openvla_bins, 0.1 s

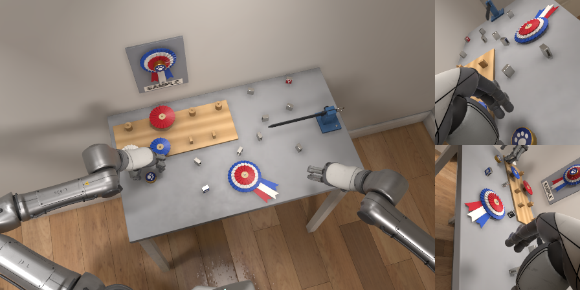R 338 108 1287, 8 12 99, -93 -35 11, 101, tips 9 -8 133, 26 109 136, 7 110 135, -11 44 71. L -219 89 1366, 1 42 91, -87 46 -20, 55, tips 13 -15 134, 25 -87 135, 7 -87 135, -11 -44 71. Base. Camera 1328, -1 -42 -91

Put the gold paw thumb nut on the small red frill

128 128 128 128 128 128 247 128 128 128 128 128 128 128 128 128 128 128 128 128 130 133 128 128 128 136 128 128 128 128 128 128 128 128 128 128 128 128 128 128 128
